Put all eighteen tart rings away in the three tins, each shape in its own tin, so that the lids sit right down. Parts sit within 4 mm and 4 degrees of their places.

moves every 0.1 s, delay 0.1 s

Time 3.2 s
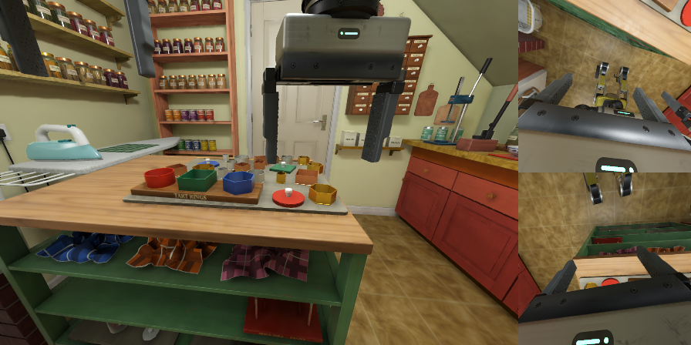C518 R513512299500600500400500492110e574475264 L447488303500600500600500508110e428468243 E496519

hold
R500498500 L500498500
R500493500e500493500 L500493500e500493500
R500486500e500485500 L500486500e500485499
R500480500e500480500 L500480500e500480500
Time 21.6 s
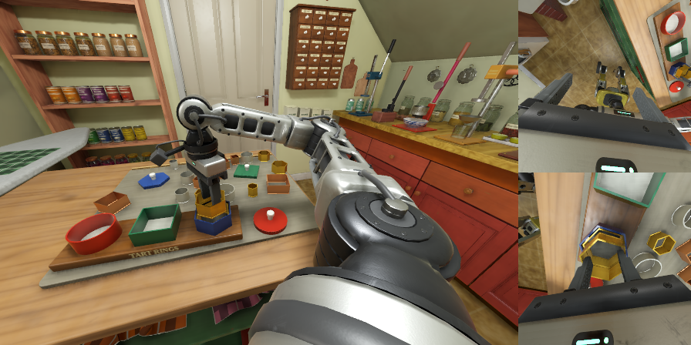C529 R464569335501600499432502573046e532532349 L404483230500600500550500587110e443463180 E441530

R501504500
R501511500
R501522500
R500529500
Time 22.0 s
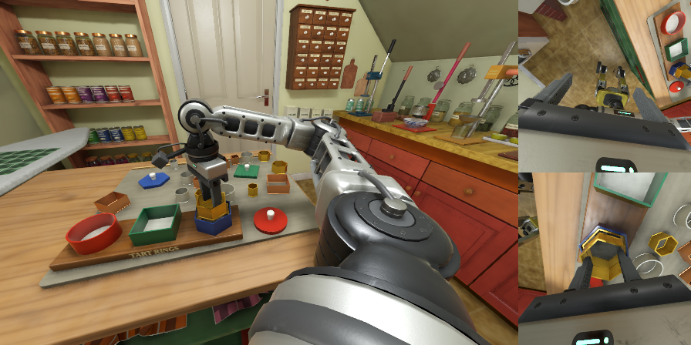C529 R464572335501600499432502573046e533533349 L404483230500600500550500587110e443463180 E441530

R500524500
R500513500
R500505500
hold
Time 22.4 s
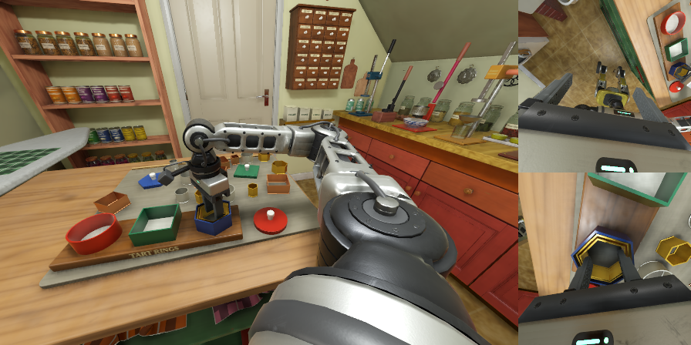C529 R464581335501600499432502573046e534535349 L404483230500600500550500587110e443463180 E441530

hold
R500502500500500500490
hold
hold
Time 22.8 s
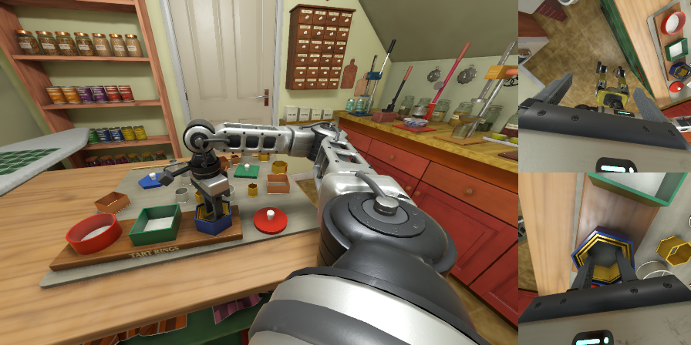C529 R464581335501600499432502573036e534535349 L404483230500600500550500587110e443463180 E441530

hold
R500496500
R499480500
R500466502500501500500
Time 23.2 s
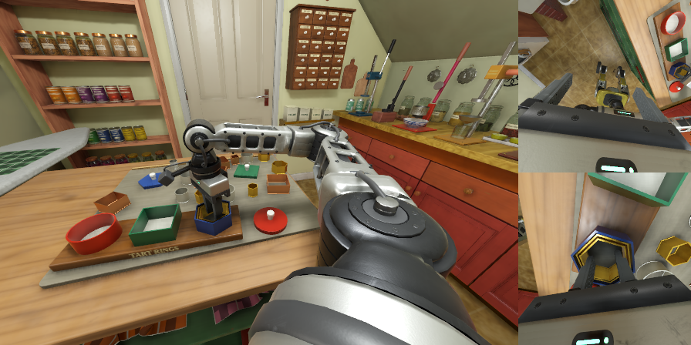C529 R464580335501600499432502573036e534535349 L404483230500600500550500587110e443463180 E441530

R508473512500503500500
R516489524500505500489
R524498537500508501500
R529499544500510501500
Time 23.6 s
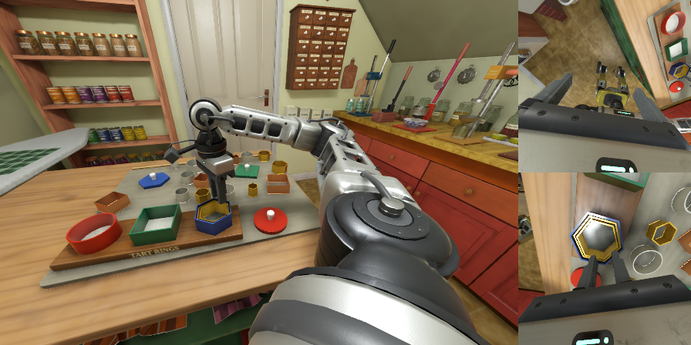C529 R470570345500600499438501578025e540533348 L404483230500600500550500587110e443463180 E441530

R530500547501511500500
R530501547501510499500
R530501547501510500500
R531502547501511500500
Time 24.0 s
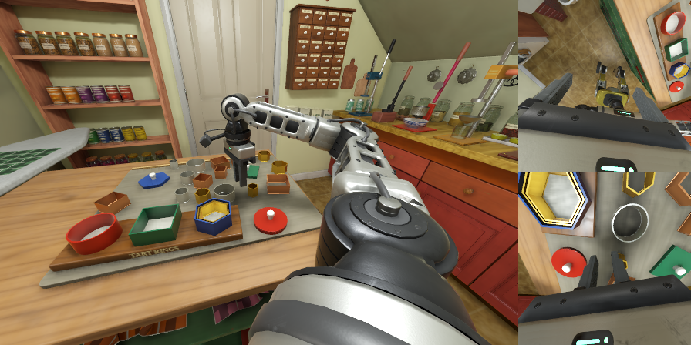C529 R483571365500600499451501587025e550533344 L404483230500600500550500587110e443463180 E441530

R531503546501511500500
R530504547501510500500
R529504547501510500500
R530505547501510500500
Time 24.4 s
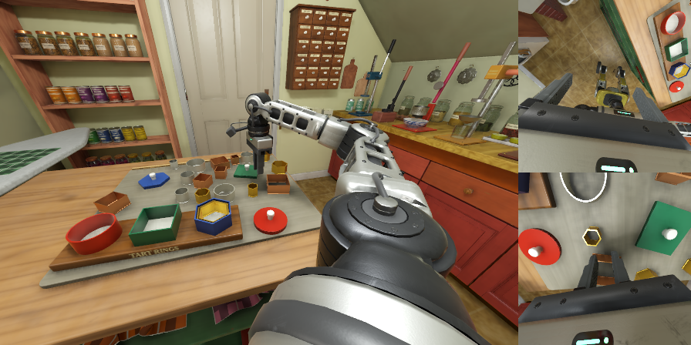C529 R496572386500600500465500594025e552533343 L404483230500600500550500587110e443463180 E441530

R530507547502510500500
R529507547502510500500
R528508547501511500500
R527508545501510500500e473498510 Le501500500
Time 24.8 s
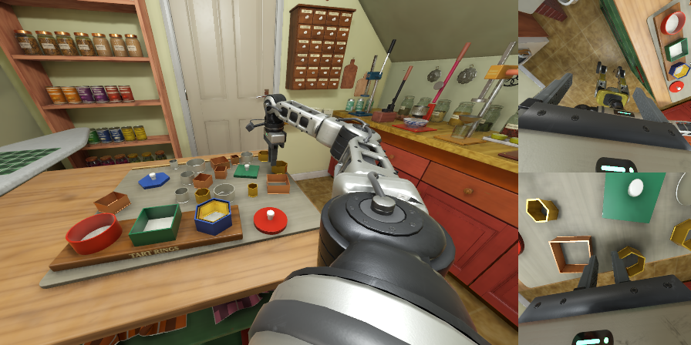C529 R509575406499600500481499598025e546534346 L404483230500600500550500587110e443463180 E441530

R521507535501508499500e473496507
R514504523502505499500
R505502512
hold
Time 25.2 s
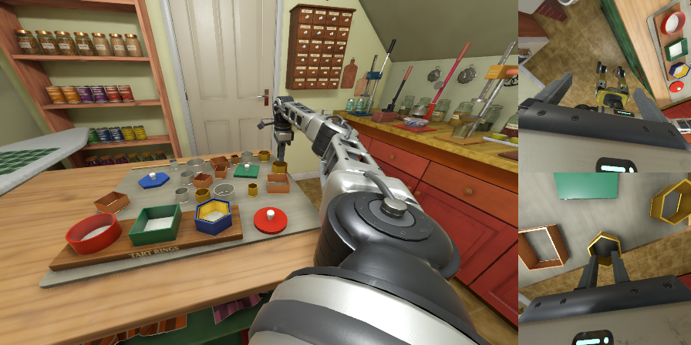C529 R516577417500600501489499599025e537532348 L404483230500600500550500587110e443463180 E441530

hold
R500500500
R500502500
R499514500
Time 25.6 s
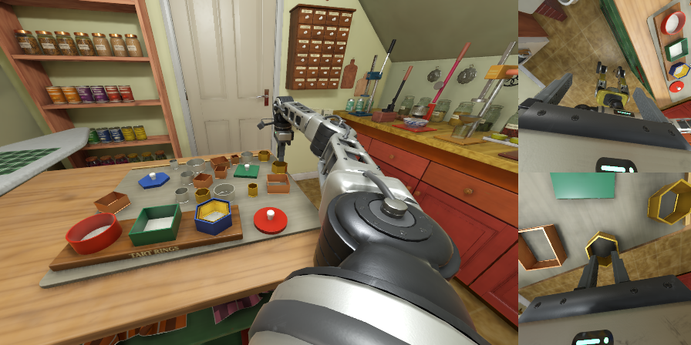C529 R515578417500600502489498599025e538533348 L404483230500600500550500587110e443463180 E441530

R499525500
R500522500
R500512500500500500513
R499505500
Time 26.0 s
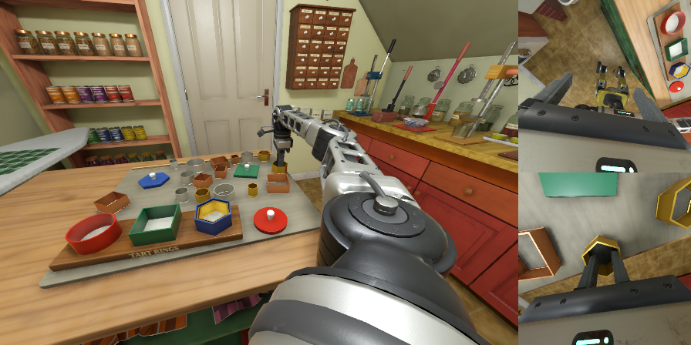C529 R515585417500600502489498599025e538535348 L404483230500600500550500587110e443463180 E441530

hold
hold
hold
hold
R500477500
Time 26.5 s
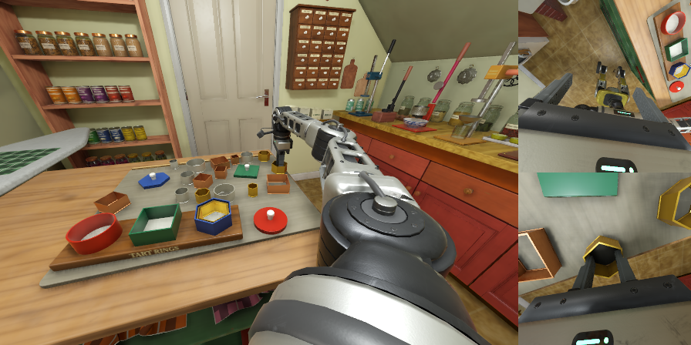C529 R515586417500600502489498599037e538535348 L404483230500600500550500587110e443463180 E441530

R498457499
R492464488500502501500
R484483476500504500500
R478491465500506500500
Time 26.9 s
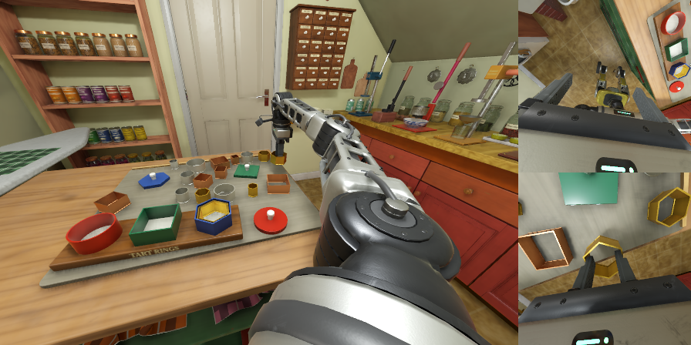C529 R512573412500600502491498600037e542532347 L404483230500600500550500587110e443463180 E441530

R472491456499507500500
R470491452499507500500
R470492452499507500500
R470492453499507500500
